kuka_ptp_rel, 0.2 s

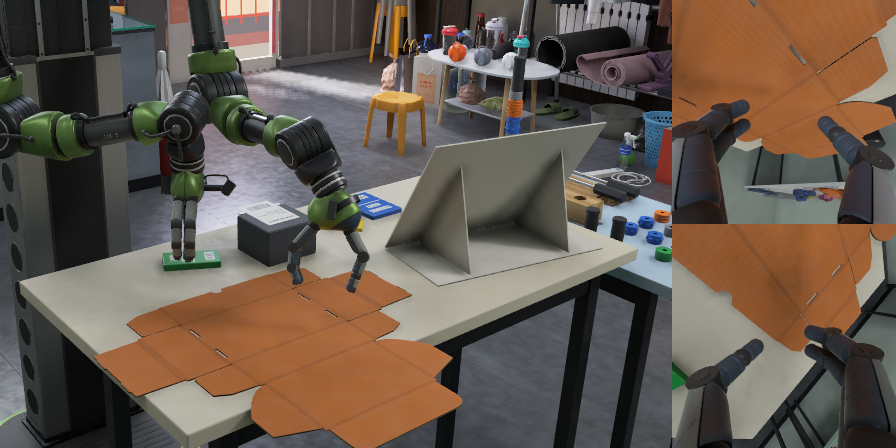R joints -38 1 104 12 -107 78, 419 -12 898, 38 -28 -88, 71 -53 47, 45, tips 0 -32 145, 12 30 146, -12 30 146. L joints -8 10 87 -17 -57 -118, 628 133 886, 23 -34 -91, 76 65 -5, 75, tips 0 47 146, 12 -45 147, -12 -45 147. Torso joints 714. Base. Camera 1690 -741 1555, -71 60 -38, 63 77 3

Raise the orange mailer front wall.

R: PTP_REL {A1 0.47, A2 -0.60, A3 -3.93, A4 -0.26, A5 4.33, A6 -1.42}
R: GRIP(45.0)
L: PTP_REL {A1 -0.54, A2 0.94, A3 -8.38, A4 -2.15, A5 6.89, A6 3.54}
L: GRIP(75.4)
